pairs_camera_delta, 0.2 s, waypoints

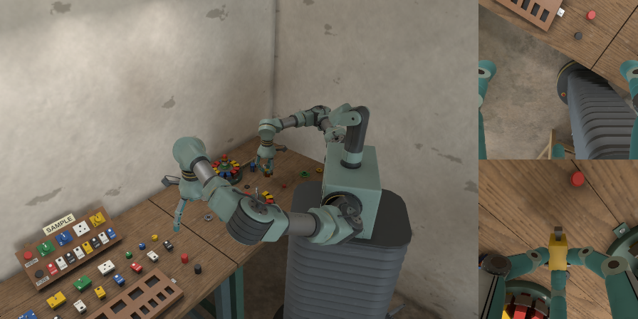R 137 50 1850, 2 83 55, -45 50 -74, 19, tips 0 -19 146, 15 10 146, -13 8 145. L -134 172 1159, 2 83 55, -29 -52 80, 142, tips 0 82 147, 71 -41 147, -71 -41 147. Base. Camera 1159, -2 -84 -55

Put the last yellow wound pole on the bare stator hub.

R: position x=-26 y=-11 z=-79 rotation rx=-0.3 ry=-9.2 rz=-6.1 grip=-15 thumb thumb_x=+0 thumb_y=+11 thumb_z=-5 index index_x=-12 index_y=-10 index_z=-8 middle middle_x=+10 middle_y=-6 middle_z=-6 | L: position x=+0 y=+0 z=+0 | base forward=+0 left=+0 turn_left=+0.0
